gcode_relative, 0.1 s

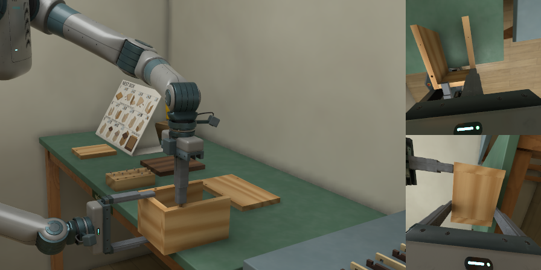R 479 -164 62, 88 47 -1, -1 1 -100, 119. L 560 -235 143, 0 0 -100, 48 -88 0, 0. Base. Camera 525 -1381 599, 7 97 -25, 100 -7 3

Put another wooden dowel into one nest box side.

T1 G91 G1 X0.0 Y0.0 Z0.0 A0.0 B0.0 C0.0 S108.9
T2 G91 G1 X-0.1 Y0.4 Z11.8
